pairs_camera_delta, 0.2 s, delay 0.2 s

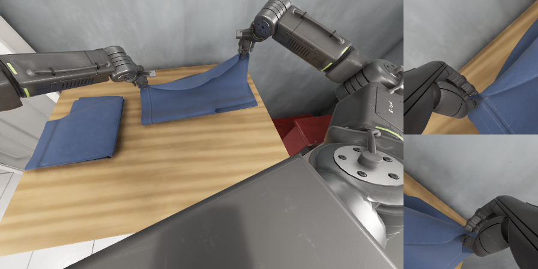R 162 -320 594, -1 44 90, -10 -89 44, 2, tips 13 34 103, 18 49 104, 3 50 104, -10 46 103, -23 47 92. L -226 -193 593, -1 44 90, 16 89 -43, 0, tips 13 -39 103, 17 -50 107, 4 -47 106, -11 -41 102, -24 -42 92. Base. Camera 482, 0 -52 -86

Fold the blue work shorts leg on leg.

R: position x=-5 y=-7 z=+66 rotation rx=+0.4 ry=+1.2 rz=+2.2 grip=-2 thumb thumb_x=+1 thumb_y=+9 thumb_z=-3 index index_x=+0 index_y=-6 index_z=-2 middle middle_x=+0 middle_y=-2 middle_z=-1 ring ring_x=+0 ring_y=+1 ring_z=+0 little little_x=+0 little_y=+0 little_z=+0 | L: position x=-1 y=+6 z=+23 rotation rx=+0.1 ry=+0.0 rz=+0.0 thumb thumb_x=+2 thumb_y=-10 thumb_z=-4 index index_x=-1 index_y=+13 index_z=-5 middle middle_x=+0 middle_y=+6 middle_z=-3 ring ring_x=+0 ring_y=-1 ring_z=+0 little little_x=+0 little_y=+0 little_z=+0
